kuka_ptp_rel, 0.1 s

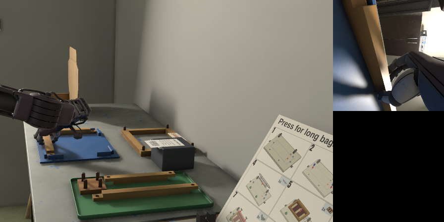R joints 72 27 -87 78 130 -71 -143, 459 36 24, 16 65 -74, -97 25 0, 25, tips 13 20 104, 19 57 105, 5 57 105, -9 36 47, -18 35 43. Torso joints 591. Base. Camera -7 -1376 474, 56 80 -22, 83 -56 5

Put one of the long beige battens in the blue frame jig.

PTP_REL {A1 1.09, A2 0.81, A3 0.81, A4 1.21, A5 0.33, A6 -0.49, A7 1.72}
GRIP(29.2)
SET_thumb({thumb_x 0.5, thumb_y -1.0, thumb_z 0.0})
SET_ring({ring_x 0.5, ring_y 0.5, ring_z 1.6})
